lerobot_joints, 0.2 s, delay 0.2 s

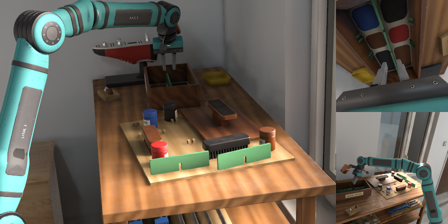R joints -11 20 79 13 68 -48, 886 205 926, 18 25 -95, -82 58 0, 26. Base. Camera -363 -1482 1472, 56 76 -33, 79 -61 -7
{"j1.pos": -10.7, "j2.pos": 20.0, "j3.pos": 78.8, "j4.pos": 13.4, "j5.pos": 68.2, "j6.pos": -47.7, "grip.pos": 24, "forward.pos": 0.0, "left.pos": 0.0, "turn_left.pos": 0.0}

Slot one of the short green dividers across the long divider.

{"j1.pos": -4.4, "j2.pos": 10.8, "j3.pos": 90.5, "j4.pos": 11.7, "j5.pos": 64.0, "j6.pos": -39.5, "grip.pos": 24, "forward.pos": 0.0, "left.pos": -0.1, "turn_left.pos": 0.0}
